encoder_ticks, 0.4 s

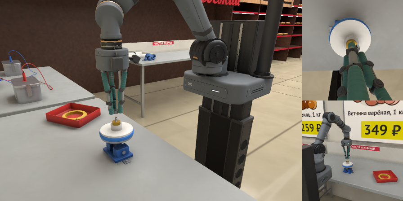R joints -31 49 23 108 -15 57 -78, 520 -27 175, 0 0 -100, 69 -72 0, 19. Torso joints 820. Base. Camera 832 564 444, -58 -74 -34, -79 62 1
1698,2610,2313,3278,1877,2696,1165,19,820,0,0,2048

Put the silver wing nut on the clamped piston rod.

1653,2663,2336,3266,1884,2684,1157,16,821,0,0,2048
